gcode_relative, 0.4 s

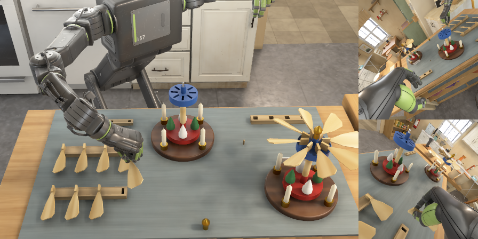R 580 -357 130, -1 2 -100, 40 92 2, 0, tips 15 40 124, 16 55 125, 6 44 67, -9 40 60, -21 40 54. L 359 268 310, 0 0 -100, -87 49 0, 32, tips 15 -23 124, 24 -71 125, 6 -70 126, -10 -40 66, -21 -39 60. Base. Camera 1348 -704 1008, -63 42 -66, 55 83 0

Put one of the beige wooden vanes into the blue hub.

T1 G91 G1 X-21.2 Y83.2 Z63.0 A0.5 B-2.0 C12.2 S0.0
T1 M100 (thumb) 0.5 1.0 -0.2
T1 M100 (middle) 0.1 0.2 -2.9
T1 M100 (ring) -0.4 1.2 -2.5
T1 M100 (little) -0.5 1.2 -2.3
T2 G91 G1 X0.0 Y0.0 Z0.0 A0.0 B0.0 C0.0 S32.6
